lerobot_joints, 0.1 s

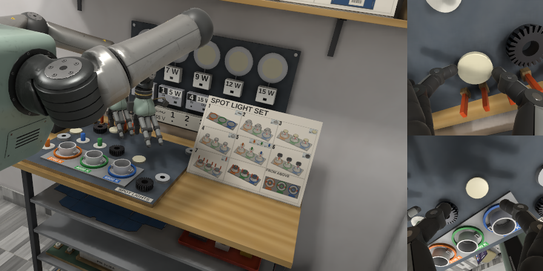R joints 113 22 -122 99 -65 18 -71, 539 -126 118, 0 -2 -100, -57 -82 2, 66, tips 0 -42 145, 23 102 129, 0 41 146, -23 102 129. L joints 96 3 -116 56 -72 19 27, 646 60 60, 0 0 -100, 46 89 0, 45, tips 0 32 145, 23 -93 137, 0 -31 146, -23 -91 138. Torso joints 703. Base. Camera -389 -651 626, 87 27 -41, 35 -93 13
{"right_j1.pos": 113.3, "right_j2.pos": 21.9, "right_j3.pos": -121.9, "right_j4.pos": 99.1, "right_j5.pos": -65.3, "right_j6.pos": 17.6, "right_j7.pos": -70.8, "right_grip.pos": 52, "right_thumb_x.pos": 0.0, "right_thumb_y.pos": -42.4, "right_thumb_z.pos": 144.8, "right_index_x.pos": 23.0, "right_index_y.pos": 102.3, "right_index_z.pos": 129.4, "right_middle_x.pos": 0.0, "right_middle_y.pos": 41.0, "right_middle_z.pos": 146.3, "right_ring_x.pos": -23.0, "right_ring_y.pos": 102.3, "right_ring_z.pos": 129.4, "left_j1.pos": 96.3, "left_j2.pos": 3.5, "left_j3.pos": -116.0, "left_j4.pos": 56.4, "left_j5.pos": -71.6, "left_j6.pos": 18.9, "left_j7.pos": 27.2, "left_grip.pos": 36, "left_thumb_x.pos": 0.0, "left_thumb_y.pos": 32.0, "left_thumb_z.pos": 144.9, "left_index_x.pos": 23.0, "left_index_y.pos": -93.2, "left_index_z.pos": 136.9, "left_middle_x.pos": 0.0, "left_middle_y.pos": -31.1, "left_middle_z.pos": 146.1, "left_ring_x.pos": -23.0, "left_ring_y.pos": -90.7, "left_ring_z.pos": 137.5, "t1.pos": 702.9, "forward.pos": 0.0, "left.pos": 0.0, "turn_left.pos": 0.0}

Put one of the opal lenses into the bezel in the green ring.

{"right_j1.pos": 113.3, "right_j2.pos": 21.9, "right_j3.pos": -121.9, "right_j4.pos": 99.1, "right_j5.pos": -65.3, "right_j6.pos": 17.6, "right_j7.pos": -70.8, "right_grip.pos": 53, "right_thumb_x.pos": 0.0, "right_thumb_y.pos": -43.3, "right_thumb_z.pos": 144.8, "right_index_x.pos": 23.0, "right_index_y.pos": 102.6, "right_index_z.pos": 129.1, "right_middle_x.pos": 0.0, "right_middle_y.pos": 40.7, "right_middle_z.pos": 146.3, "right_ring_x.pos": -23.0, "right_ring_y.pos": 102.6, "right_ring_z.pos": 129.1, "left_j1.pos": 98.9, "left_j2.pos": 7.8, "left_j3.pos": -112.6, "left_j4.pos": 69.4, "left_j5.pos": -72.6, "left_j6.pos": 15.5, "left_j7.pos": 28.5, "left_grip.pos": 24, "left_thumb_x.pos": 0.0, "left_thumb_y.pos": 29.1, "left_thumb_z.pos": 144.2, "left_index_x.pos": 23.0, "left_index_y.pos": -93.5, "left_index_z.pos": 136.6, "left_middle_x.pos": 0.0, "left_middle_y.pos": -26.3, "left_middle_z.pos": 145.4, "left_ring_x.pos": -23.0, "left_ring_y.pos": -90.8, "left_ring_z.pos": 137.4, "t1.pos": 702.9, "forward.pos": -0.1, "left.pos": -0.1, "turn_left.pos": 0.0}
